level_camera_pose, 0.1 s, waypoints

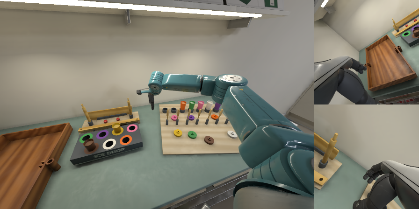R -32 364 561, -1 100 1, -13 -1 99, 57, tips 15 11 124, 24 83 125, 6 83 125. L -484 185 -104, 0 100 0, 62 0 -79, 96, tips 15 12 123, 21 -106 124, 4 -106 125. Base. Head -38 33. Camera 500, 0 54 84, 100 0 0
R492591390499600501487499599057t500500500i500500500m500500500 L379546224500600500562500421096t500500500i500500500m500500500 B500500500 E500500

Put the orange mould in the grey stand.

R510591399499600501489499599058 E501500
